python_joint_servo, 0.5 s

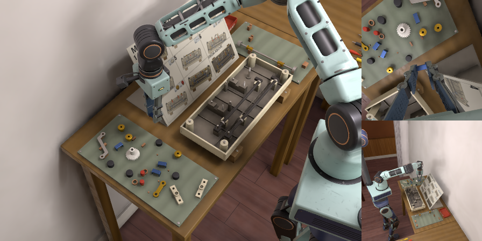R joints 46 63 67 98 -64 66 162, 553 -23 105, 2 0 -100, 86 -52 2, 24. Torso joints 441. Base. Camera 160 663 1093, 25 -56 -79, -92 -40 -1
arm.servo_j([0.800, 1.095, 1.175, 1.702, -1.123, 1.148, 2.827])
arm.gripper.move(0.024)
torso.move(0.441)
base.move(0.000, 0.000, 0.000)

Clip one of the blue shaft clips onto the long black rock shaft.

arm.servo_j([1.149, 0.958, 1.320, 2.054, -1.096, 1.104, 2.705])
arm.gripper.move(0.000)
